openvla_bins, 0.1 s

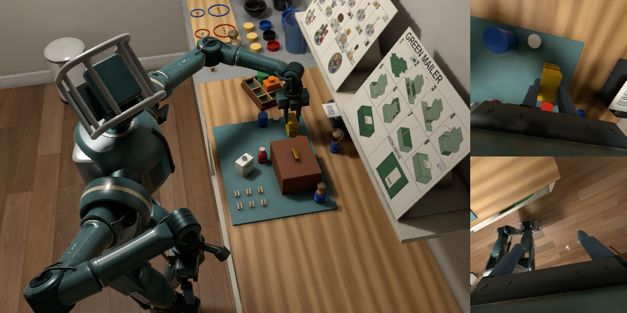R -102 291 1276, 4 69 73, -4 73 -68, 110. L 208 -138 1934, 5 69 72, 99 -14 6, 32. Base. Camera 2242, -4 -69 -73

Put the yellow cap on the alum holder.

128 128 128 128 128 128 255 128 128 127 128 128 128 0 128 128 128
